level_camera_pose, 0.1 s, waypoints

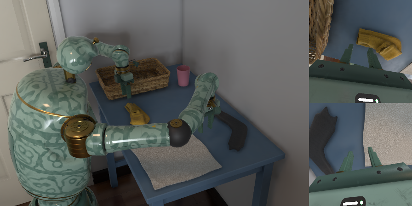R 172 823 1143, 0 100 0, -83 0 -56, 42. L -179 827 1459, 4 100 -6, 54 -7 -84, 41. Base. Camera 1707, -2 52 85, 100 5 0
R543706536500600500417500444042 L455707615504600494554493416041 B500500500

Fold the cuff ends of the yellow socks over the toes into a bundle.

R546706534500600499415499447042 L455707615504600495555493417041
